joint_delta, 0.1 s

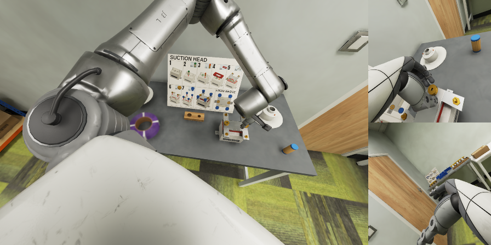R joints 165 91 113 140 -61 -89 -116, 378 -478 326, 94 30 -17, 31 -95 6, 104, tips 9 -10 133, 25 112 135, 7 113 135, -11 113 131. L joints 104 34 -109 111 -128 55 -74, 547 4 118, -1 -1 -100, -98 20 1, 32, tips 15 -26 134, 26 -74 135, 7 -74 135, -11 -44 69. Torso joints 783. Base. Head 38 57. Camera 110 42 619, 43 34 -84, 62 -79 0

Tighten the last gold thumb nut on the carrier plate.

R500499500502500499499500 L488439534454582675672499t500499500i500500500m500500500r500500502 B500500500 E499500
